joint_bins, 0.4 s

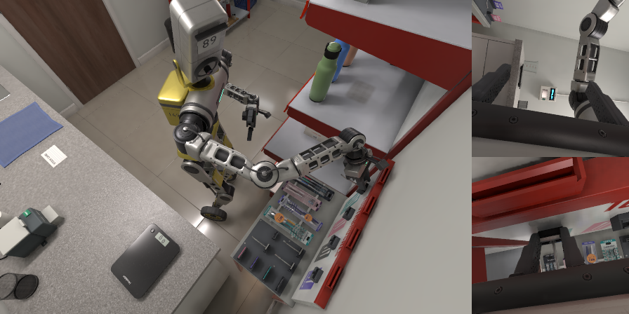R joints 85 20 -69 57 46 -85 -123, 684 -213 1076, 51 -24 -83, -42 -91 0, 29. L joints -26 27 -16 130 -70 55 2, 223 12 989, 9 -99 12, -1 12 99, 110. Torso joints 448. Base. Camera 346 -629 1843, -15 49 -86, 97 22 -5

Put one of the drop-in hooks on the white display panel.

128 128 128 129 128 128 128 107 128 128 128 128 128 128 128 255 128 128 128 128
